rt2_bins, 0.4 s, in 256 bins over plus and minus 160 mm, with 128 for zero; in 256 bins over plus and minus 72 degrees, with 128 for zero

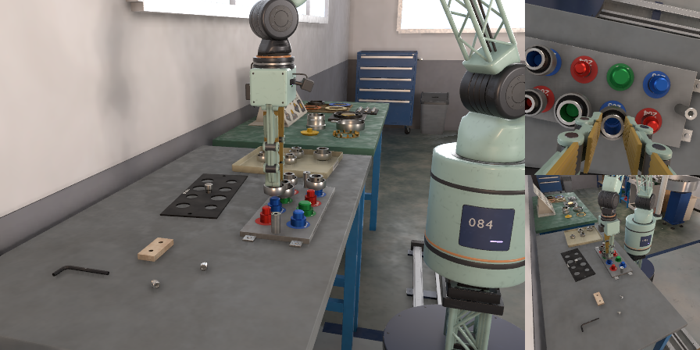R 410 -497 904, -1 0 -100, 100 9 -1, 33. Base. Camera 1432 -188 1218, -91 -30 -29, -31 95 -1

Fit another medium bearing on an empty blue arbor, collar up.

0 128 128 127 128 128 128 255 128 128 128
